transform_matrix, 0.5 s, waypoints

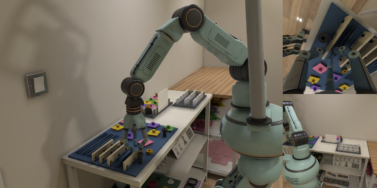R 343 410 63, 0 0 -100, 100 1 0, 24, tips 0 -20 147, 17 10 147, -17 10 147. Base. Camera -110 1157 537, 47 -84 -28, -88 -48 -4
matrix: -0.009 1.000 0.001 0.343 1.000 0.009 -0.004 0.410 -0.004 0.001 -1.000 0.063; gripper: 0.024; thumb: 0.000 -0.020 0.147; index: 0.017 0.010 0.147; middle: -0.017 0.010 0.147
base: 0.000 0.000 0.000

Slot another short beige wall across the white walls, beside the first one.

matrix: -0.008 1.000 0.001 0.344 1.000 0.008 -0.004 0.410 -0.004 0.001 -1.000 0.046; gripper: 0.012; thumb: 0.000 -0.012 0.147; index: 0.011 0.006 0.147; middle: -0.012 0.006 0.147
